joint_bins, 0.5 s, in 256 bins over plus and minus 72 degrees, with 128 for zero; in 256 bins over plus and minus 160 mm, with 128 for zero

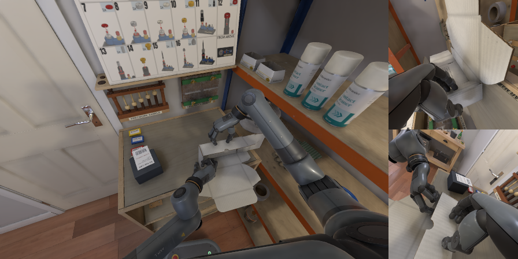R joints 24 38 -12 107 80 -99 -44, 500 -179 161, -11 -1 -99, 4 100 -2, 41, tips 17 18 124, 26 75 124, 6 76 125, -13 40 67. L joints -5 16 -60 107 -45 -32 -21, 441 -84 81, 90 8 -43, -9 100 0, 35, tips 17 -26 124, 26 -73 125, 6 -83 124, -13 -40 67. Torso joints 779. Base. Head -7 47. Camera 127 -10 654, 68 -8 -73, -12 -99 0

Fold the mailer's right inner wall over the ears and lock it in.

128 128 128 128 128 128 128 117 128 128 128 128 128 128 128 127 128 128 128 128 126 124 129 125 122 128 131 79 128 124 128 128 126 128 128 128 128 128 128 128 128 128 128 128 128 128
